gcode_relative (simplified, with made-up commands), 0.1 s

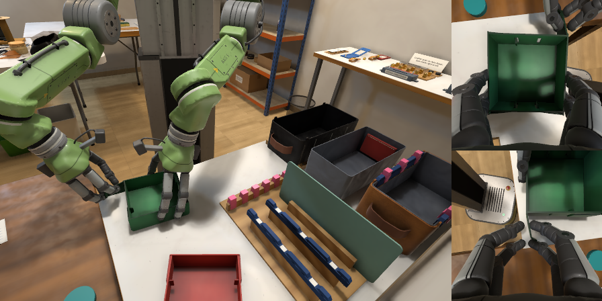R 377 -223 29, -7 41 -91, 98 19 1, 7, tips 18 -11 146, 18 12 147, -18 10 146, -18 -10 147. L 417 -95 31, 5 -34 -94, -99 -16 0, 115, tips 18 66 148, 18 -65 147, -18 -67 148, -18 67 148. Base. Camera 822 -70 455, -76 23 -60, 25 97 5

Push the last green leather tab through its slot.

T1 G91 G1 X0.4 Y1.0 Z0.7 A0.4 B-0.6 C1.1 S3.0
T2 G91 G1 X0.0 Y0.0 Z0.0 A0.0 B0.0 C0.0 S100.3
